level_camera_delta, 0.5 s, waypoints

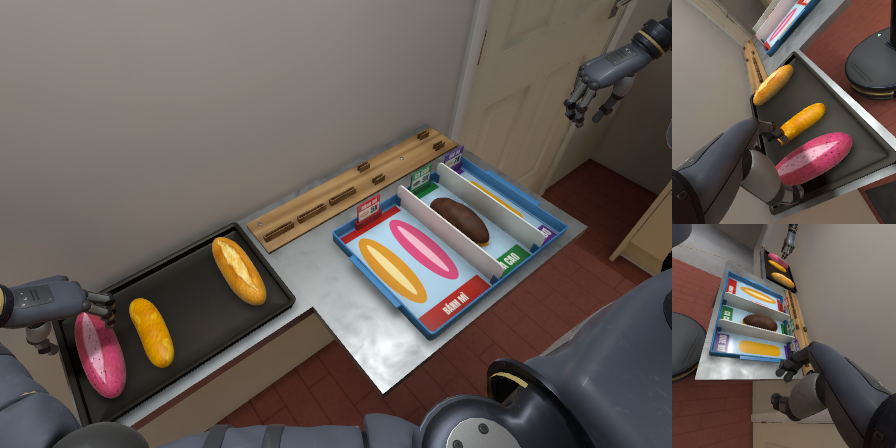R 482 486 687, 0 100 0, -99 0 -11, 24, tips 15 27 124, 24 66 126, 7 66 125, -10 40 65, -21 39 59. L -432 589 295, -16 99 4, -76 -10 -65, 67, tips 15 -6 124, 24 -88 125, 6 -88 125, -10 -40 66, -21 -39 60. Base. Camera 672, -3 75 66, 100 4 0

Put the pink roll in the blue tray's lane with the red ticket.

R500500500 L502510501499504501504t500502500i500497500m500497500
